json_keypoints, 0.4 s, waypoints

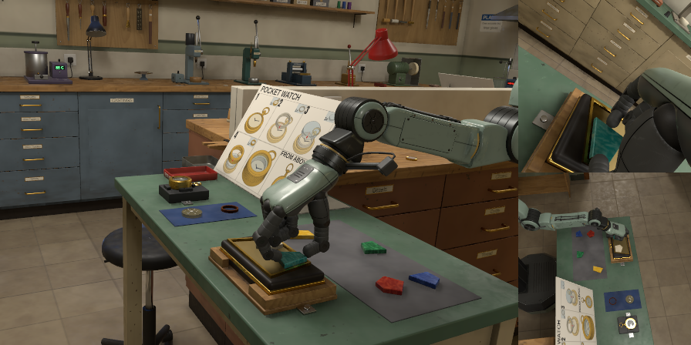R 724 -73 50, 1 0 -100, 100 -8 0, 25, tips 22 26 129, 22 85 131, 8 54 76, -13 52 67. Base. Camera 1174 583 404, -48 -84 -26, -87 49 6
{"arm": {"points": [723.2, -73.9, 170.0, 701.6, -71.6, 49.9, 746.0, -75.2, 50.1], "thumb": [22.5, 26.1, 129.1], "index": [22.5, 85.3, 130.6], "middle": [7.9, 54.2, 75.6], "ring": [-13.4, 51.6, 67.4]}, "base": [0.0, 0.0, 0.000]}

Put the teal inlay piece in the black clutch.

{"arm": {"points": [722.3, -72.8, 166.0, 708.3, -71.1, 45.9, 737.6, -73.5, 46.1], "thumb": [22.5, 29.7, 128.5], "index": [23.0, 81.3, 129.6], "middle": [7.9, 53.4, 76.2], "ring": [-13.3, 50.7, 67.9]}, "base": [0.1, 0.0, 0.000]}
